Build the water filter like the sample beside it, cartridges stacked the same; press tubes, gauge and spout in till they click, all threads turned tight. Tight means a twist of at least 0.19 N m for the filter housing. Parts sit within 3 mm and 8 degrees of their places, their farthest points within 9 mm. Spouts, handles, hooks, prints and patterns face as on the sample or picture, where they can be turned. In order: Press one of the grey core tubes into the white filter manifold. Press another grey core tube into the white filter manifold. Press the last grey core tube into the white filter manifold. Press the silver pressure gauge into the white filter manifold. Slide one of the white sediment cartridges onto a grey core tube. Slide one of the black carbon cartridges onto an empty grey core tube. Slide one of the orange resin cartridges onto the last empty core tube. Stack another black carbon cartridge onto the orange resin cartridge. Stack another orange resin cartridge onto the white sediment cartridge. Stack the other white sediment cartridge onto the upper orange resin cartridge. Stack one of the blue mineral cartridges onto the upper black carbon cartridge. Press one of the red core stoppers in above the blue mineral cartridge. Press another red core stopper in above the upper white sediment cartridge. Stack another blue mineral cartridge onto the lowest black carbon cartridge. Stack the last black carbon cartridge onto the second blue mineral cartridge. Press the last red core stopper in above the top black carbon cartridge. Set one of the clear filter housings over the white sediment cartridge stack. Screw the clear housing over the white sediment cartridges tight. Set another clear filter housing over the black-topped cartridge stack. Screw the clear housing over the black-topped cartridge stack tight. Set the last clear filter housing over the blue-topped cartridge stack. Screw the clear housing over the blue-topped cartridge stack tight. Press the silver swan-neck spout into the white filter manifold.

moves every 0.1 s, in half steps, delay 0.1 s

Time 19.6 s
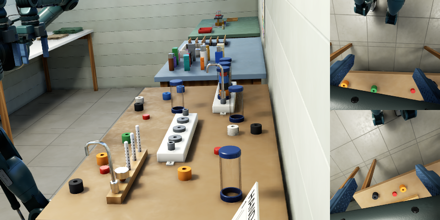C518 R369568599499600500539500592110e322525542 L376572659500600499538501592110e397522732

hold
B501501500
B503504501
B507508503
B510512504
B514515505
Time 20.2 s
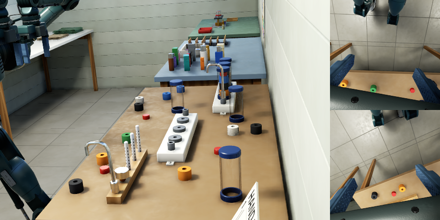C518 R372568600500600500538500592110e326525544 L379572661500600499538501593110e400522734

B517519506
B520522507
B522526508
B524528509
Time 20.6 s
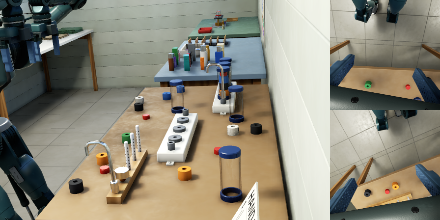C518 R386568608499600500536500593110e340525550 L391572668500600499536501593110e410522742

B526531510
B528533511
B530534511
B532537512
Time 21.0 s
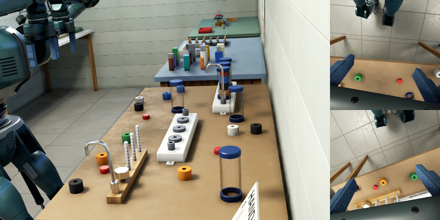C518 R401568618499600500534500594110e360525560 L405572678500600499533501594110e424522754

B532538512
B533539513
B534539513
B534539513
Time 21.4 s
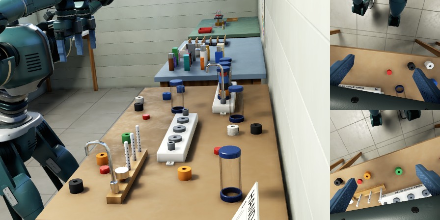C518 R422568632499600500530500595110e384525572 L424572692500600499530501596110e440522769

B533538512
B532537512
B531536512
B530535511
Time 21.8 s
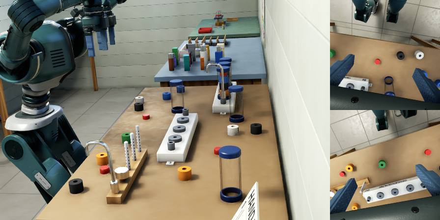C518 R445568648499600500526500597110e406525585 L444572708500600499526501597110e455522783

B528533510
B526530510
B524527509
B522525508
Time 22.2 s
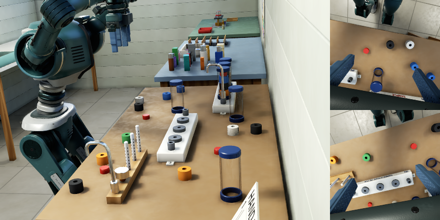C518 R460568659499600500523500597110e424525596 L457572719500600499523501597110e467522796

B519522507
B516519506
B513515505
B510511504
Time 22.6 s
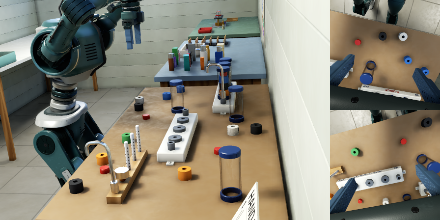C518 R470568668499600500521500598110e435525604 L466572728500600499521501598110e474522804

B506507503
B503503501
hold
hold
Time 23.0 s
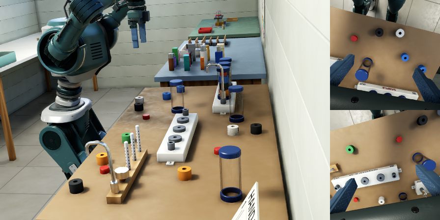C518 R473568670499600500521500598110e438525605 L469572731500600499520501598110e476522806

hold
hold
R500502496500508500500
R500506489500518500497
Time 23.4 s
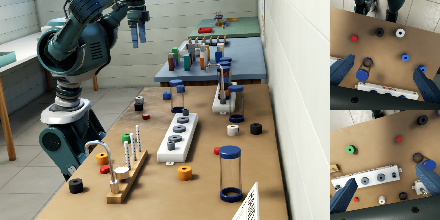C518 R473568670499600500521500598110e438525605 L469572730500600499520501598110e476522806

R499510483500526500500
R499514478500534500500
R498514477500538500500
R498514477500538500495
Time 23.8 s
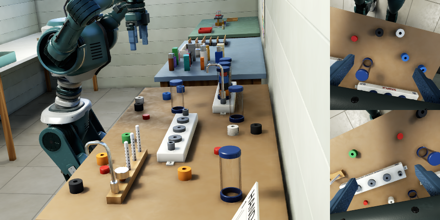C518 R473571666499600500542500591107e435527602 L469572730500600499520501598110e476522806

R498514477500538500500e478502485
R498514477500538500500
R498514477500538500500
R498514477500538500496
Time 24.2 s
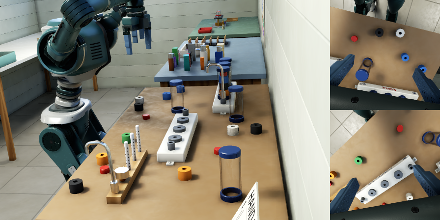C518 R473574661499600500566501575102e431528599 L469572730500600499520501598110e476522806

R500514476500538500500
R500514476500538500500
R498514477502538499500
R498514475500538500495e477504488
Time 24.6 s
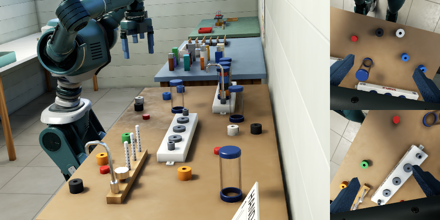C518 R472578655500600500587500549098e427530596 L469572730500600499520501598110e476522806

R498514475500538500500
R498514477500538500500
R498514477500538500500
R498514477500538500496
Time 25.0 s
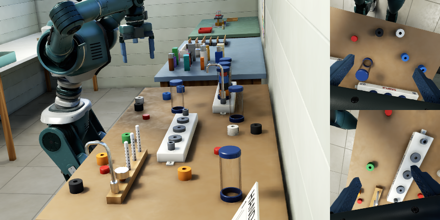C518 R472580650500600500597500526093e423532593 L469572730500600499520501598110e476522806

R498514477500538500500
R500512476500536500500
R500514476500538500500
R498514477500538500495e482504493
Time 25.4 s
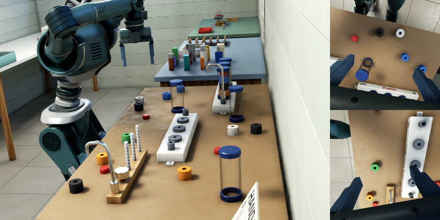C518 R472583645500600500600500497089e419535591 L469572730500600499520501598110e476522806

R498514477500538500500
R498512477500536500500
R498514477500538500500
R498514477500538500496
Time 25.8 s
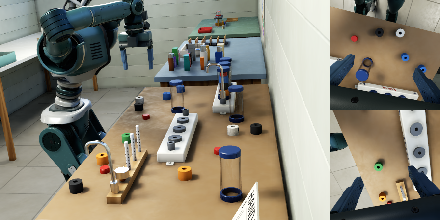C518 R471586640500600500595500469084e416537589 L469572730500600499520501598110e476522806

R498514477500538500500
R498514477500538500500
R498514477500538500500
R498514477500538500496
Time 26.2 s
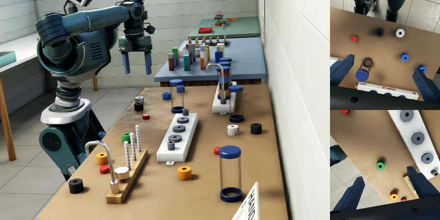C518 R471589635500600500582500443080e412540587 L469572730500600499520501598110e476522806

R500514476500538500500e484508494
R500514476500538500497e485506496
R498514477500538500500
R498514477500536500500
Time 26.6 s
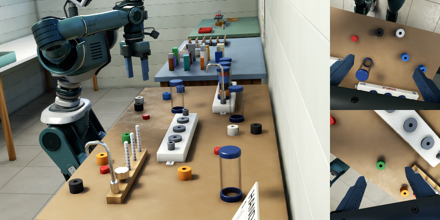C518 R471593630500600500562500421073e409542586 L469572730500600499520501598110e476522806

R498514475501538502500
R498514475501538502496
R498514477500538500500
R500514476500538500500
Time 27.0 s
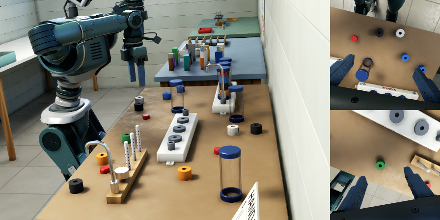C518 R470596624500600501537501407069e406546584 L469572730500600499520501598110e476522806

R500514476500538500500
R498514477500538500495
R498514477500536500500
R498514477500536500500
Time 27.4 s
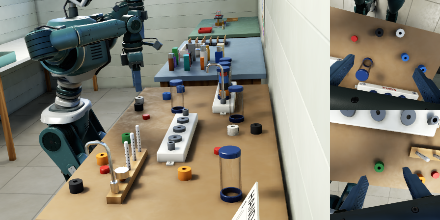C518 R470599619500600500509500400064e404550583 L469572730500600499520501598110e476522806

R498514477500538500500
R500514476500538500496
R500514476500538500500
R498514477500538500500
